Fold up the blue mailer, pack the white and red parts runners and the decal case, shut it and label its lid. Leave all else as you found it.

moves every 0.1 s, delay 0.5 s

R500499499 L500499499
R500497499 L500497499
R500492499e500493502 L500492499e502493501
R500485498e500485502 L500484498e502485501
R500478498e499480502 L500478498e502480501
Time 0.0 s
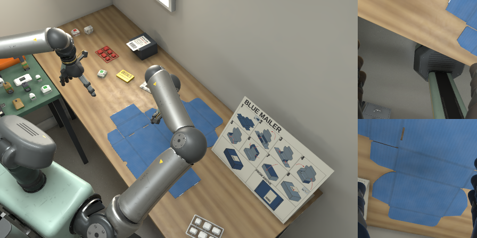C553 R492753434500600500415500552126t500425645i523574647m500574647r477574647e506678361 L394745478500600500585500448126t500576645i523426647m500426647r477426647e327670445

R500474498e498478502 L499474498e503478499
R499473499e498478502 L500473499e503477499
R499478499e499480502 L500478499e503479501
R500479499e499480502 L500479499e503479501
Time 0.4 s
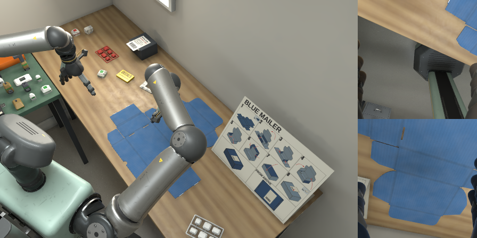C553 R492751434500600500415500552126t500425645i523574647m500574647r477574647e506676361 L394742478500600500585500448126t500576645i523426647m500426647r477426647e327669445

R500480499e499481502 L500479499e502480501
R500480499e500481502 L500480499e502481501
R499479499e499481502 L500479498e502480501
R499479499e499480502 L500478498e502480501
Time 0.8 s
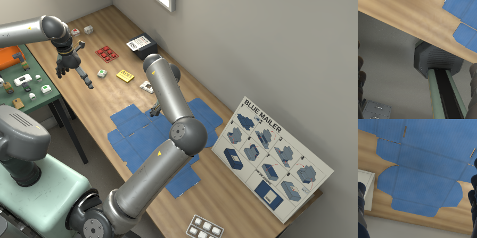C553 R492740433501600500415500552126t500425645i523574647m500574647r477574647e505667361 L394731478500600500585500448126t500576645i523426647m500426647r477426647e327660445

R500480498e500481502 L500480499e502481501
R500483498e501482502 L500483499e502481503
R500489499e502487503 L500489499e501486503
hold
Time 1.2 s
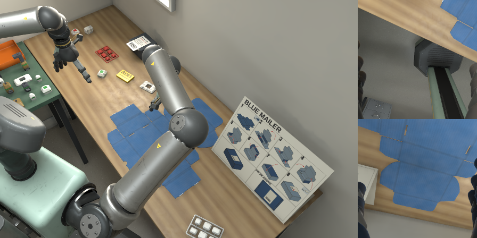C553 R492731434500600500415500552126t500425645i523574647m500574647r477574647e505658361 L394723478500600500585500448126t500576645i523426647m500426647r477426647e328651445

hold
hold
hold
hold
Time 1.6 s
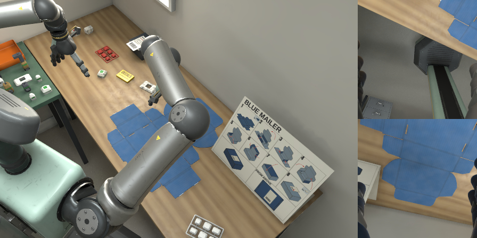C553 R492723434500600500415500552126t500425645i523574647m500574647r477574647e505649361 L394715478500600500585500448126t500576645i523426647m500426647r477426647e327642445

B499502497
B494507485
B486515468
B480523452
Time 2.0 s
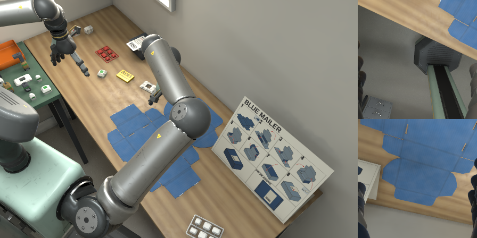C553 R492723434500600500415500552126t500425645i523574647m500574647r477574647e506648361 L394715478500600500585500448126t500576645i523426647m500426647r477426647e327641445

B475529441
B473531436
R498500500 L498500500 B473531436
B476529440
